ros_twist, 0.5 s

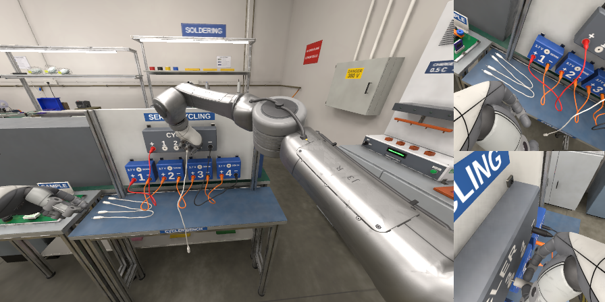R 744 118 1057, 41 41 -81, 4 -90 -44, 0, tips 18 41 123, 24 61 124, 7 49 67, -11 47 60. L 463 344 1030, 6 -81 -58, -76 -41 50, 11, tips 17 -32 122, 18 -70 124, 6 -47 80, -11 -44 71. Base. Camera 146 -5 1340, 90 -7 -44, -8 -100 0

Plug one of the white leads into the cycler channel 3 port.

right_twist: {linear: {x: -0.002, y: 0.001, z: 0.000}, angular: {x: 0.00, y: 0.00, z: 0.00}}
right_gripper: {position: 0.000}
right_thumb: {thumb_x: -0.002, thumb_y: -0.023, thumb_z: 0.012}
right_index: {index_x: -0.005, index_y: 0.024, index_z: 0.012}
right_middle: {middle_x: 0.000, middle_y: 0.000, middle_z: 0.000}
right_ring: {ring_x: 0.000, ring_y: 0.000, ring_z: 0.000}
left_twist: {linear: {x: 0.000, y: 0.000, z: 0.000}, angular: {x: 0.00, y: 0.00, z: 0.00}}
left_gripper: {position: 0.010}
left_thumb: {thumb_x: 0.000, thumb_y: 0.000, thumb_z: 0.000}
left_index: {index_x: 0.000, index_y: 0.000, index_z: 0.000}
left_middle: {middle_x: 0.000, middle_y: 0.000, middle_z: 0.000}
left_ring: {ring_x: 0.000, ring_y: 0.000, ring_z: 0.000}
cmd_vel: {linear: {x: 0.000, y: 0.000}, angular: {z: 0.000}}
